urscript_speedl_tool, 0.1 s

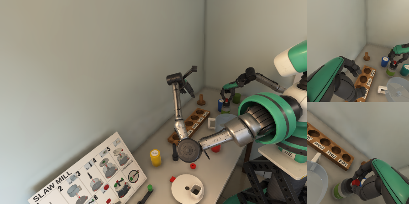R 397 674 997, -5 100 0, -79 -4 62, 11, tips 14 33 124, 24 58 126, 6 61 126, -10 43 56, -22 41 51. L 148 527 875, 49 87 5, 10 1 -100, 34, tips 15 -23 124, 24 -71 125, 6 -71 125, -10 -40 66, -22 -39 60. Base. Camera 1692, -8 53 84, 99 14 0

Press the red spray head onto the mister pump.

speedl(in_tool([0.000, 0.000, 0.000, 0.00, 0.00, 0.00]), a=5) # right
rq_move(217) # right
set_thumb([-0.001, -0.021, 0.002]) # right
set_index([0.001, 0.012, 0.001]) # right
set_middle([0.000, 0.012, 0.001]) # right
set_ring([0.000, 0.000, 0.000]) # right
set_little([0.000, 0.000, 0.000]) # right
speedl(in_tool([0.000, 0.000, 0.000, 0.00, 0.00, 0.00]), a=5) # left
rq_move(166) # left
set_thumb([0.000, 0.000, 0.000]) # left
set_index([0.000, 0.000, 0.000]) # left
set_middle([0.000, 0.000, 0.000]) # left
set_ring([0.000, 0.000, 0.000]) # left
set_little([0.000, 0.000, 0.000]) # left
set_base([0.000, 0.000, 0.00])
